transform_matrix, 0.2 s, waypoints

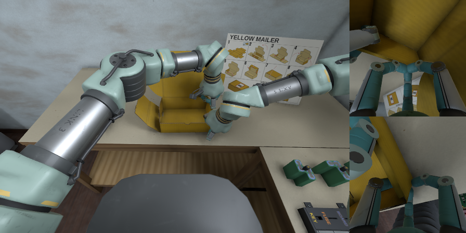R 473 -154 19, 34 7 -94, -78 -53 -32, 8, tips 0 -8 130, 16 8 130, -7 8 126. L 577 -162 75, 17 -17 -97, 49 87 -7, 0, tips 0 6 130, 5 -4 130, -6 -3 131. Base. Head 0 48. Camera 98 0 517, 67 0 -74, 0 -100 0
right matrix: 0.523 -0.784 0.336 0.473 -0.844 -0.532 0.074 -0.154 0.121 -0.322 -0.939 0.019; gripper: 0.008; thumb: 0.000 -0.008 0.130; index: 0.016 0.008 0.130; middle: -0.007 0.008 0.126
left matrix: -0.858 0.487 0.165 0.577 0.461 0.870 -0.172 -0.162 -0.228 -0.071 -0.971 0.075; gripper: 0.000; thumb: 0.000 0.006 0.130; index: 0.005 -0.004 0.130; middle: -0.006 -0.003 0.131
base: 0.000 0.000 0.000
head: 0.001 0.839

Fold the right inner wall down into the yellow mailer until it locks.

right matrix: 0.527 -0.785 0.325 0.472 -0.843 -0.533 0.077 -0.154 0.113 -0.315 -0.942 0.015; gripper: 0.000; thumb: 0.000 0.006 0.120; index: -0.003 -0.002 0.116; middle: 0.001 -0.001 0.118
left matrix: -0.859 0.486 0.162 0.577 0.462 0.871 -0.164 -0.161 -0.221 -0.066 -0.973 0.046; gripper: 0.015; thumb: 0.000 -0.010 0.119; index: -0.015 0.010 0.110; middle: 0.016 0.009 0.110
head: -0.001 0.838
